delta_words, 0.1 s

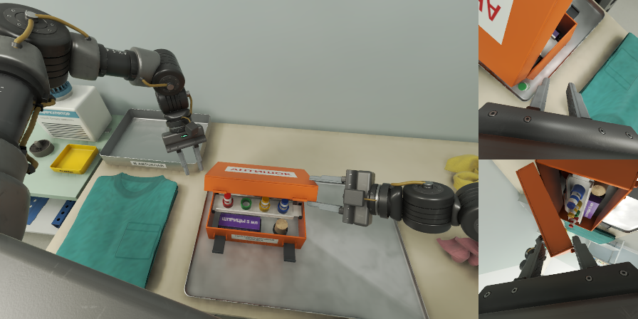R 179 475 299, -77 46 44, -10 60 -79, 49. L -135 547 423, 20 87 -46, -92 0 -40, 31. Base. Camera 688, 0 77 64, 100 0 0

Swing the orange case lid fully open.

R left 3 down 32 near 26 tipaway 10 tipright 1 open 3 L right 3 up 5 away 4 cw 1 open 10 B500500500
